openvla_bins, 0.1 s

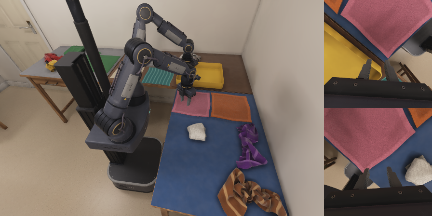R 148 -41 972, 5 69 72, 65 53 -55, 44. L 175 -234 1122, 4 69 72, -90 33 -27, 33. Base. Camera 1589, -5 -69 -72

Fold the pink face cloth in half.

124 127 130 127 119 118 92 125 131 129 128 138 137 76 128 128 128
